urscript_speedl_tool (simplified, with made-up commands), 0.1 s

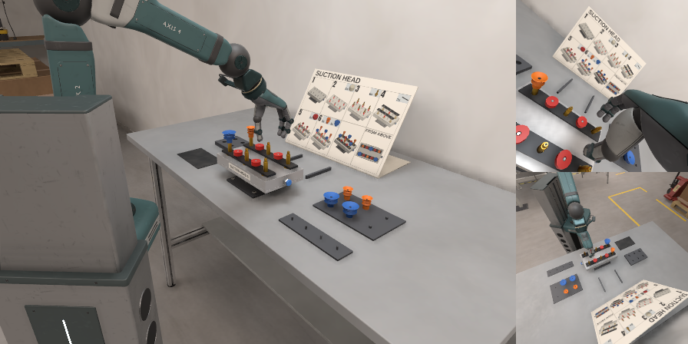R 34 338 954, 0 100 0, 87 0 49, 53, tips 15 13 125, 24 81 125, 7 81 125. Base. Camera 511, 0 43 90, 100 1 0

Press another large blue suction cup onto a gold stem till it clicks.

speedl(in_tool([-0.195, 0.098, 0.053, -0.03, 0.02, 0.40]), a=5)
rq_move(113)
set_thumb([0.000, 0.000, 0.000])
set_index([0.000, 0.000, 0.000])
set_middle([0.000, 0.000, 0.000])
set_base([0.000, 0.000, 0.00])
